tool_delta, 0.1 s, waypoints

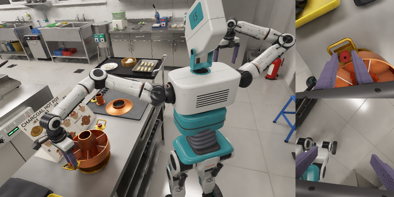R 480 530 1126, 0 100 0, 97 0 24, 128. L -426 705 528, 1 100 0, -83 0 56, 32. Base. Camera 859, -5 57 82, 100 8 0

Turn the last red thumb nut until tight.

R500500500 L500500499500500421500 B500500500
